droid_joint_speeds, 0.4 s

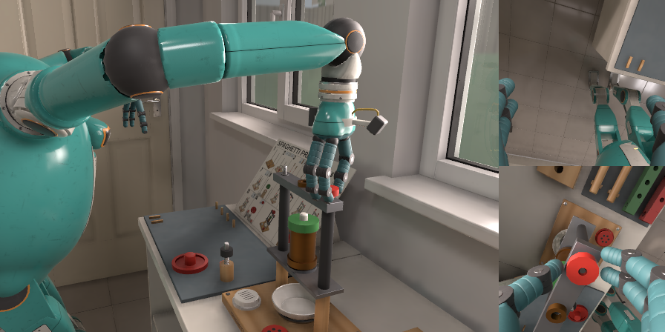R joints 66 104 -54 72 -76 95 -27, 382 -629 305, -1 0 -100, -96 -29 1, 37, tips 0 -27 145, 12 27 146, -12 27 147. L joints 86 80 -56 127 -75 95 -22, 358 234 288, 0 0 -100, 0 -100 0, 126, tips 0 75 145, 12 -74 147, -12 -74 147. Torso joints 473. Base. Camera -101 -1084 521, 55 79 -27, 82 -57 1

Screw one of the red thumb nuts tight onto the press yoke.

[0.04, 0.02, -0.06, 0.02, 0.03, -0.02, -2.02, 0.71, 0.000, 0.000, 0.000, 0.000, 0.000, 0.000, 0.000, 0.000, 0.000, 0.00, 0.00, 0.00, 0.00, 0.00, 0.00, 0.00, 0.00, 0.000, 0.000, 0.000, 0.000, 0.000, 0.000, 0.000, 0.000, 0.000, 0.000, 0.000, 0.000, 0.000]
